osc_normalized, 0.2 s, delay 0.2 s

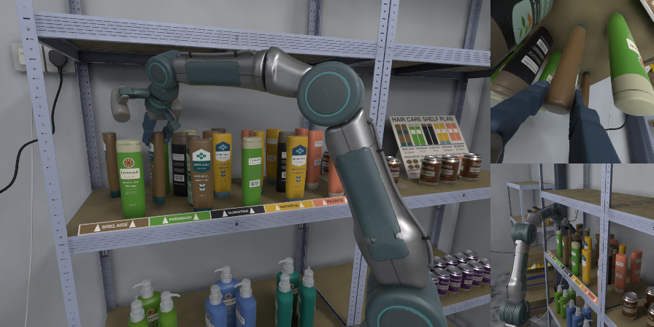R 548 450 1225, 63 25 -73, -36 93 1, 39. Base. Camera -295 408 1333, 93 -28 -22, -29 -96 1

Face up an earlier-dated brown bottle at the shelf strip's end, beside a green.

[0.020, 0.150, 0.000, 0.004, -0.002, 0.226, 0.35, 0.000, 0.000, 0.000]
